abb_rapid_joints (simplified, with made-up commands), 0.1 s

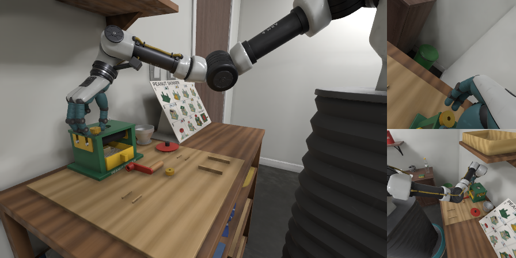R joints 35 41 67 59 -80 -43, 537 -490 155, 0 -1 -100, 87 49 0, 32, tips 15 21 124, 24 68 125, 6 68 125, -10 42 57, -22 41 51. Torso joints 448. Base. Camera 572 45 303, -53 -79 -29, -83 55 2
MoveAbsJ [35.0,41.0,67.3,59.2,-79.7,-43.4], v10, fine, tool0;
g_MoveTo 31.7;
Set_thumb [14.6,21.0,124.5];
Set_index [24.0,67.6,125.1];
Set_middle [5.9,67.7,125.0];
Set_ring [-10.0,42.4,56.6];
Set_little [-21.8,41.4,51.3];
Set_torso [448.5];
Set_base [0.0,0.0,0.0];

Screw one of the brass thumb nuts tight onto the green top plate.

MoveAbsJ [35.7,40.5,66.8,58.7,-79.7,-43.6], v40, fine, tool0;
g_MoveTo 35.7;
Set_thumb [14.7,20.8,124.2];
Set_index [24.0,71.0,125.1];
Set_middle [5.9,71.5,125.0];
Set_ring [-10.0,40.4,63.6];
Set_little [-21.8,40.4,55.3];
